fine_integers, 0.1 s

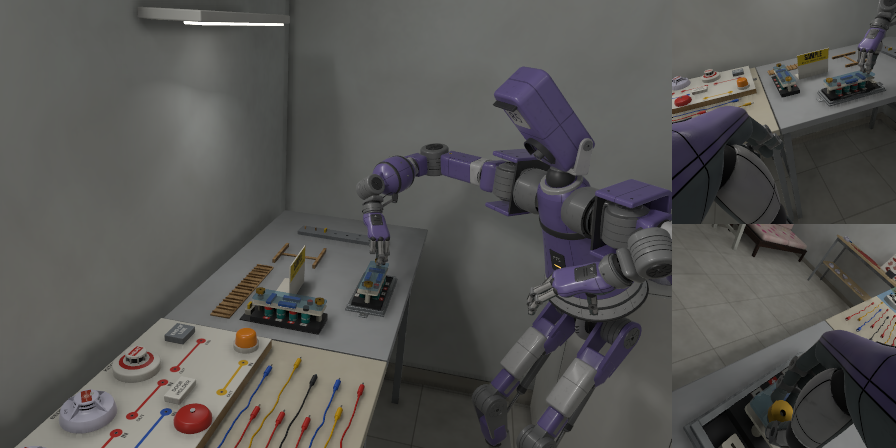R 410 -334 907, -2 1 -100, 27 96 1, 18, tips 15 31 124, 23 62 125, 6 64 125, -10 40 61. L 361 297 1062, -27 -33 -91, -76 64 0, 96, tips 15 12 123, 21 -106 124, 4 -106 125, -13 -107 122. Base. Camera 1234 985 1582, -42 -84 -35, -90 43 5
41029,-33372,90746,-4263,-30956,-136,1764,1536,3054,12399,2336,6233,12528,615,6404,12547,-987,4034,6064,36074,29736,106229,11516,-24806,2596,9600,1502,1200,12308,2110,-10567,12423,398,-10621,12530,-1253,-10690,12154,0,0,0

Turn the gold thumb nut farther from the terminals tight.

41063,-33434,90741,-10836,-29429,-201,274,1581,3883,12194,2301,5898,12442,606,5696,12291,-987,4083,5843,36085,29745,106250,11517,-24811,2582,9600,1501,1200,12308,2111,-10567,12423,399,-10621,12530,-1255,-10690,12154,8,-6,-1
